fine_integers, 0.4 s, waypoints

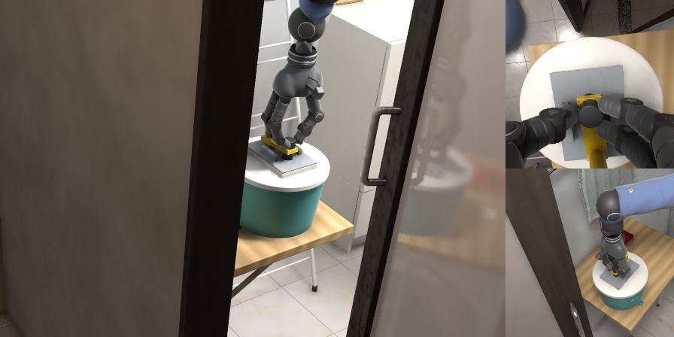R 774 -270 219, 1 0 -100, 100 1 1, 19, tips 0 -23 176, 15 18 177, -15 18 177. Base. Camera 1647 1128 1083, -42 -75 -50, -89 44 10
77441,-27050,21911,22039,22285,7,1852,0,-2300,17623,1517,1813,17708,-1517,1791,17690,0,0,0

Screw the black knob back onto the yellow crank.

77428,-27104,22437,16618,26594,49,2318,0,-2416,17590,1517,2084,17719,-1517,2091,17690,-7,-4,-1
